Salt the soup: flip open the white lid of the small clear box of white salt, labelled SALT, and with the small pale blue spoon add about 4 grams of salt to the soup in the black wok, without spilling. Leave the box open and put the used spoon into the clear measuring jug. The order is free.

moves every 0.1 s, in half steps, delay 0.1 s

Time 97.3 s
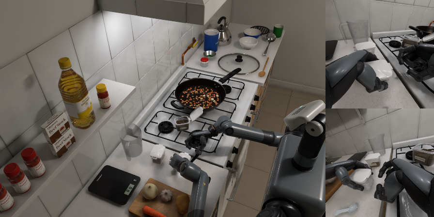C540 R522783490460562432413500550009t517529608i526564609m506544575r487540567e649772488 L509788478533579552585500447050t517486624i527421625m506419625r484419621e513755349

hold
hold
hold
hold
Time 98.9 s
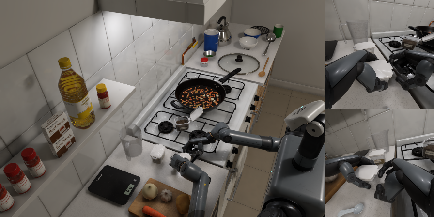C540 R517788482460562432413499550009t517529608i526564609m506544575r487540567e646775485 L509789478532579553585501447050t517486624i527421624m506419624r484419621e513756349

R491484491 L500514500
R493476491
R495474491 L502514500
R495470491
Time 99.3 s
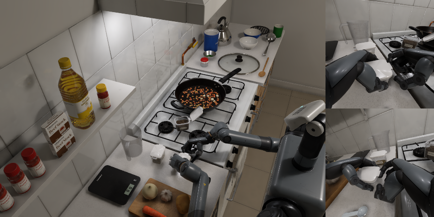C540 R516785481461561432414501551008t517529608i525564609m506544575r487540567e644776485 L509788478532579553585501447050t517486624i526421624m506419624r484420621e513756348

R495468493 Lt502463491i498520497r500505499
R495470493502498502500
R496484496 Lt503462490i498521496m500514498
hold
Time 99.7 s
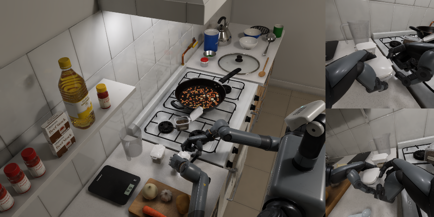C540 R516781480460562432414501551009t517529608i526564609m506544575r487540567e643775486 L509788477532579553585501447050t517487624i526421625m506420624r484420621e513756348

R496492496
R496494496
Lt503463490i498520496m500513497
hold
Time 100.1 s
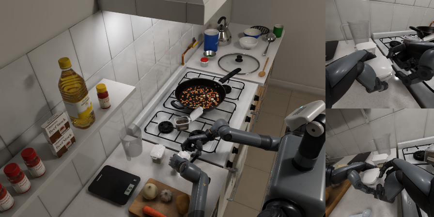C540 R516780480460562432414501551009t517528608i525564609m506544575r487540567e643775486 L509788477532579553585501447050t517487623i526422624m506420624r484420621e513756348

Ri500501501 Lt503464491
hold
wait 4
R498500498 L506514505t502467493i499517497m500511498r500503500
R498506500 L506512505t501484499i500504501m500501500r500496501
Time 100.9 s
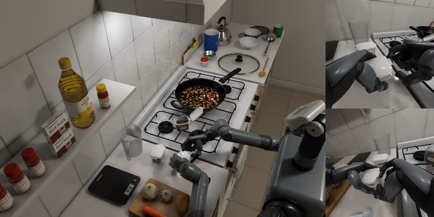C540 R516780480460562432414501551009t517528608i525564609m506544575r487540567e643775486 L509788477532579553585501447050t517487623i526422624m506420624r484420621e513756348

R500508502 L506508505t500507501i501489501m500488500r499488501
R500506500i500502501 L506504503t500516500i501485500m500485500r499485500
L504502502t500519499i502482499m500484500r499487499
L502500502t500516499i501486499m500492500
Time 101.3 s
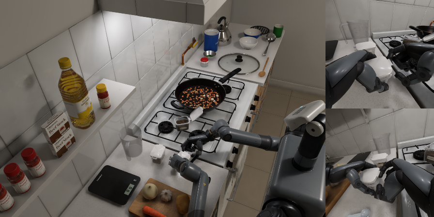C540 R516781481460561432414500551009t517528608i526565609m506544575r487540567e644775486 L509789478532579552585500447066t517494624i527411625m506410625r483409622e513756349

R500500498 L502498500t500510499i501491499
Ri500499500
Lt501492502i500505501m500501500r500504500
R500500500i500498499 L498498500t501477504i499513503m500505500
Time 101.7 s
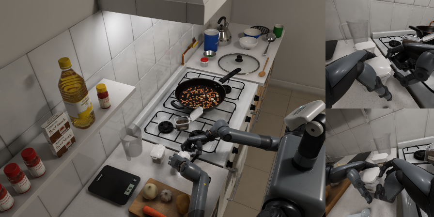C540 R516782480461562432413500550010t517528608i526566610m506544575r487540567e643775486 L509788478533579552585500447095t516511622i529397624m506402625r483403621e513756349

R500490500 L493482489t501464503i498521503m500509500
R498478498 L486464476t501466500i499520502m500509500
R497472494 L478444461t501482500i499514501m500505500r500501500e478460463
R495470491 L469430450t501494499i500506500m500501500r500503500
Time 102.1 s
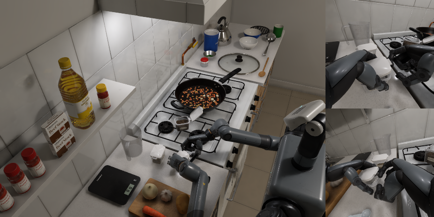C540 R516779480461562432413500550009t517528608i526564609m506544575r487540567e643775486 L508785475533579552585500447061t516487626i528409626m506410625r483406621e512754346

R495472491 L462430440t501502499i500501500m500497500
R497480494 L459436433t501506500i500498500m500496500
R500500498 L456442429t501503499i500500499m500501500r500502500
R502516502 L452446426t500503499i500500499m500502500r501506500e500432430
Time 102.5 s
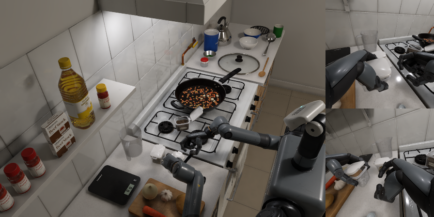C540 R515774479461562432413500550009t517528608i526564609m506544575r487540567e641775488 L500770463533578553585500447062t516489625i527412626m506409625r483409621e508743334

R496520496 L450448424t500509500i501494500m500495500r499493500
R491516487 L450448424t500514499i501490500m500492500
R488504481 L450452424
R486490478 L452452426
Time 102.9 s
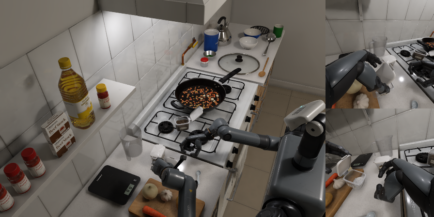C540 R514777477461562432413500550009t517528608i526564609m506544575r487540567e640776486 L487757444533578553585500447080t517501624i528404625m506404625r483404621e511725315

R485474476502500498500 L460458439
R483462472506500497500 L471470455
R475460467508500497500 L483484476
R470464459506500497500
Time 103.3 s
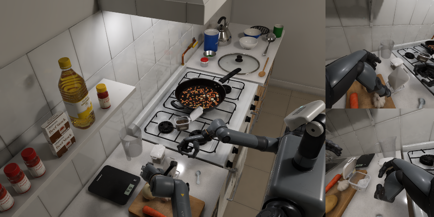C540 R510771471462564434413500550009t517528608i526564609m506544575r487540567e633776487 L479749432532578553585500447085t517504624i528402625m506403625r483403621e514716308

R467472452504500496500
R465482450506500497500
R465494448506500497500
R466506446506500497500
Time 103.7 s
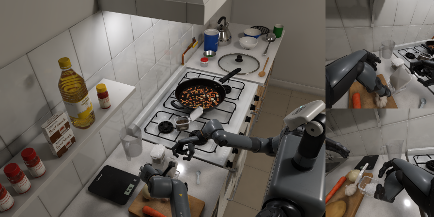C540 R503766461464568437413500550009t517528608i526564609m506544575r487540567e621777487 L479749432533579553585500447085t517504624i528402625m506403625r483403621e514716308

R467518448506500497500
R473522455504500496500t500497500i500503500
R488498477
R506472497
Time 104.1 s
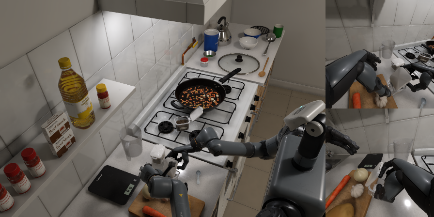C540 R497770451466572439413501550011t517527608i526565609m506544575r487540567e614778483 L479749432533579553585500447085t517504624i528402625m506403625r483403621e514716308

R510474503
hold
hold
hold
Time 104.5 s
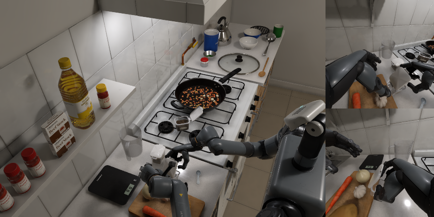C540 R498765451465572439413500550013t517526608i526567609m506544575r487540567e613778484 L479749432533579553585500447085t517504624i528402625m506403625r483403621e514716308

hold
R506482503502500500500
R512464503504496500500
R520462502512478501500
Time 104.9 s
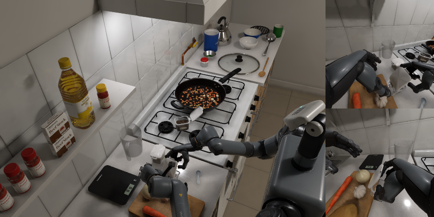C540 R498764451465572440413500550013t517526608i526567609m506544575r487540567e613777485 L479749432533578553585500447085t517504624i528402625m506403625r483403621e514716308

R526472503522458500500
R530476505528448499500 L500500500
R532480505528444499500
R532484503530442501500
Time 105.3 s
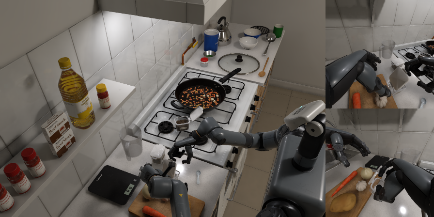C540 R505758452484582446402494520013t517526608i526567609m506544575r487540567e611768497 L479749432533579553585500447085t517504624i528402625m506403625r483403621e514716308

R532484502530442501500
R530486501528440501500
R528490501526440503500
R524494499523438507500
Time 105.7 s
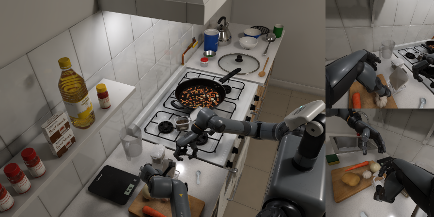C540 R513755453503593462404493474013t517526608i526567609m506544575r487540567e607759505 L479749432533579553585500447085t517504624i528402625m506403625r483403621e514716308

R520496498521436508500
R519500496517436508500
R515506496513434509500e468486497
R511510493511430513500e467492492
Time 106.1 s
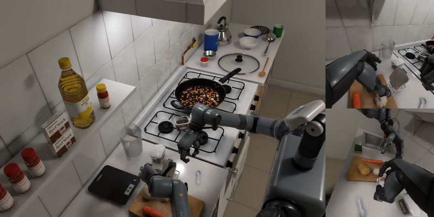C540 R518755453511597481428494431013t517526608i526567609m506544575r487540567e601754507 L479749432533579553585500447085t517504624i528402625m506403625r483403621e514716308

R511512493509428513500e465490492
R511512495507428513500
R509512493507428513500
R509514493507428513500e464474498
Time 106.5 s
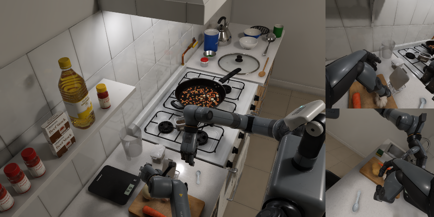C540 R520757453509599491468494405013t517526608i526567609m506544575r487540567e595752505 L479749432533579553585500447085t517504624i528402625m506403625r483403621e514716308

R509516491507430513500e470452513
R509524493505434511500e474450515
R509534495503436508500e477454512
R511546495501440506500e479460508
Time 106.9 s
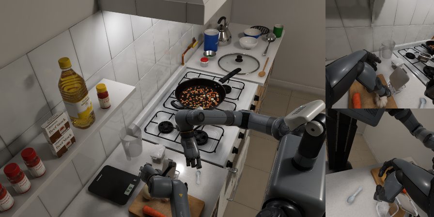C540 R521762451503600499521498402013t517526608i526567609m506544575r487540567e588744507 L479749432533579553585500447085t517504624i528402625m506403625r483403621e514716308

R511554495502446504500e480476498
R511560493500448502500e477484491
R509562493500448500500e473478491
R509562495500448500500e471474491
